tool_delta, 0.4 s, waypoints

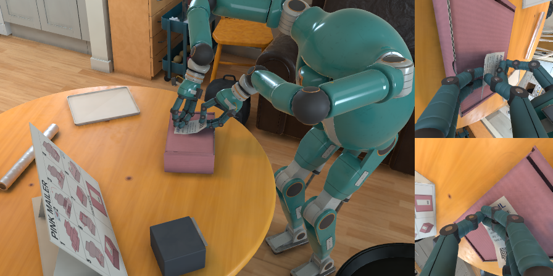R -61 870 1231, -31 88 -35, 58 47 67, 0, tips 0 -7 145, 12 3 146, -12 3 146. L 26 863 1233, -67 74 1, -74 -67 2, 0, tips 0 8 145, 12 -6 147, -12 -8 146. Base. Camera 970, 2 60 80, 100 -4 0

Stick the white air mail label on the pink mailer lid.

R500501503500500500501t500501500i500499500m500499500 L500500500500500500501t500499499i500502499m500501500 B500500500
